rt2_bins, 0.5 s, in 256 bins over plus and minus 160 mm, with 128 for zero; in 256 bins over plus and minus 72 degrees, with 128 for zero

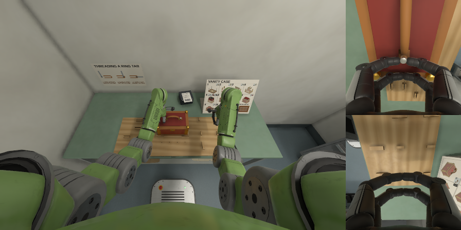R 515 -299 187, 0 0 -100, 100 1 0, 0, tips 18 -7 128, 18 4 128, -18 5 128, -18 -6 128. L 562 80 141, 0 1 -100, -100 -1 0, 9, tips 18 12 130, 18 -13 131, -18 -6 130, -18 6 130. Base. Head 0 56. Camera 105 -1 873, 56 0 -83, 0 -100 0

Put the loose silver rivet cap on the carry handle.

0 128 128 128 128 128 128 255 128 134 124 128 120 122 128 120 122 128 137 122 128 128 128 128 128 128 233 128 132 130 128 123 130 128 124 130 128 132 130 128 128 128 128 128
